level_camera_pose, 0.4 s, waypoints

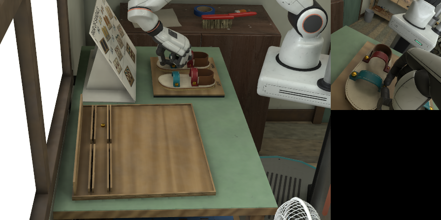R 70 889 1705, -1 98 18, 100 0 2, 0, tips 25 52 155, 26 79 157, 9 63 92, -14 61 82, -31 59 74. Base. Camera 923, 2 54 84, 100 -4 0
R518722676499598518600500502000t500500500i500500500m500500500r500500500l500500500 B500500500

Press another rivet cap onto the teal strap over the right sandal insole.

R517724676t500504498i500497499l501500500
